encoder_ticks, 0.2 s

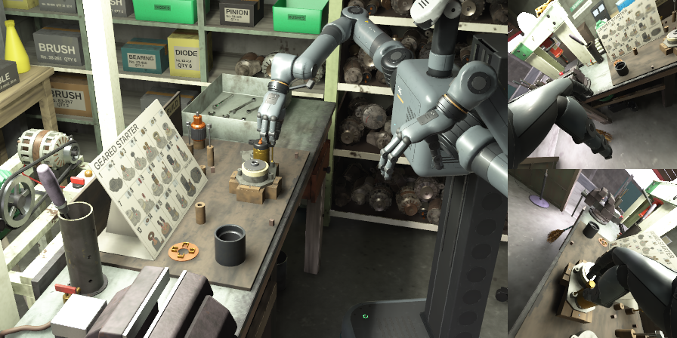R joints 69 95 -67 137 98 -41 -1, 478 -151 963, 3 3 -100, 52 85 4, 19, tips 17 29 124, 25 65 125, 6 65 125, -13 40 66. L joints -40 65 101 139 114 -107 23, 248 422 1176, 0 1 -100, -100 0 0, 96, tips 17 13 122, 29 -106 123, 6 -107 125, -18 -107 121. Torso joints 589. Base. Camera 676 1584 1848, -7 -87 -49, -100 8 -1
2828,3131,1290,3604,3168,1583,2033,19,17,29,124,25,65,125,6,65,125,-13,40,66,1598,2793,3192,3633,3342,834,2310,96,17,13,122,29,-106,123,6,-107,125,-18,-107,121,589,0,0,2048

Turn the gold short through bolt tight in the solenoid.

2862,3067,1302,3482,3427,1471,1649,19,17,29,124,25,65,125,6,64,125,-13,40,66,1598,2797,3193,3629,3342,833,2311,96,17,13,122,29,-106,123,6,-107,125,-18,-107,121,588,0,0,2048
